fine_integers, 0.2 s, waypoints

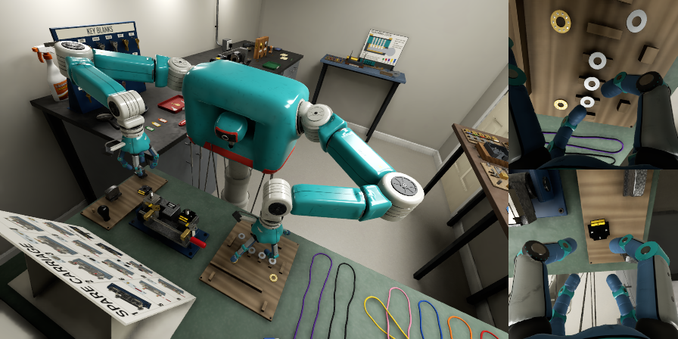R 354 -190 134, 0 1 -100, -76 -65 -1, 52, tips 0 -33 124, 33 0 123, 0 33 123, -32 0 123. L 370 275 60, 0 -1 -100, -53 -85 0, 27, tips 0 20 111, 97 0 108, 0 -20 111, -95 0 110. Base. Camera 750 343 661, -73 -26 -64, -43 89 14
35402,-19047,13388,-28428,13183,-18,5231,0,-3302,12356,3253,0,12324,0,3269,12328,-3245,0,12345,37004,27524,5961,30152,-8681,85,2716,0,2026,11118,9666,0,10812,0,-2031,11109,-9501,0,10966,0,0,0

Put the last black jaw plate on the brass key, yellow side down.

35214,-20029,6988,-28484,13180,2,5236,0,-3300,12361,3268,0,12321,0,3279,12323,-3257,0,12339,36964,27521,5943,30157,-8683,86,2717,0,1988,11138,9682,0,10846,0,-2026,11024,-9732,0,10738,-2,0,0
